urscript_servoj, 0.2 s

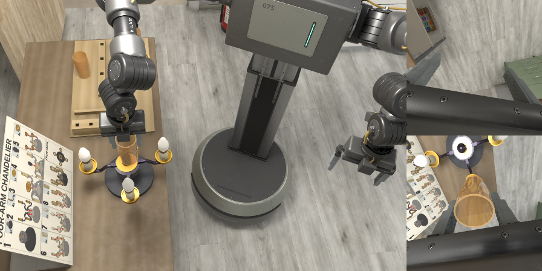R joints 119 25 -126 74 -75 32 108, 614 -302 390, -1 0 -100, -46 89 1, 56. L joints 133 34 -123 105 -75 31 155, 506 291 444, 0 0 -100, 0 100 0, 110. Torso joints 899. Base. Camera 1109 33 1369, -52 -13 -85, -34 94 6
servoj([2.0771, 0.4279, -2.1990, 1.2994, -1.3141, 0.5551, 1.8909]) # right
rq_move(125) # right
servoj([2.3200, 0.5986, -2.1476, 1.8368, -1.3068, 0.5488, 2.7038]) # left
rq_move(0) # left
set_torso([0.899])
set_base([0.000, 0.000, 0.0000])

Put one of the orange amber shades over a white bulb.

servoj([2.0190, 0.3271, -2.2532, 1.0843, -1.3068, 0.6171, 1.7887]) # right
rq_move(138) # right
servoj([2.3203, 0.5972, -2.1465, 1.8371, -1.3069, 0.5501, 2.7055]) # left
